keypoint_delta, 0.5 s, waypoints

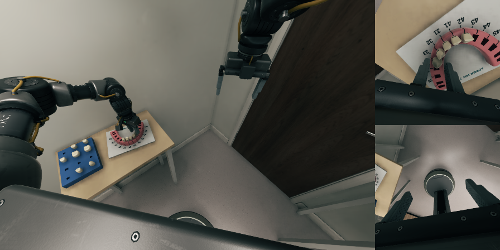R 166 277 371, 0 100 0, 98 0 -18, 110. L -308 617 464, 0 100 0, -94 0 35, 31. Base. Camera 699, 0 77 64, 100 0 0

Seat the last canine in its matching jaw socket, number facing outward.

R500500500 L446481447515500530485500469 B500500500
